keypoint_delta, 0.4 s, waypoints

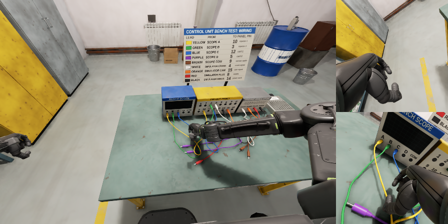R 125 569 364, -23 97 -2, -8 0 100, 13, tips 14 21 90, 14 58 91, 5 36 62, -8 34 55, -18 33 50. L -515 417 202, 4 100 3, 57 0 -82, 14, tips 14 -21 91, 14 -58 91, 5 -36 62, -9 -34 56, -18 -33 50. Base. Head -5 46. Camera 604, 0 72 69, 100 0 0

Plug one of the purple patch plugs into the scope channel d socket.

R479511464501500506502500492t502507498i501493498m500500499r500500499l500500500 L500500500502500496497500503t500500500i500500500m500500500r500500500l500500500 B500500500 E501500
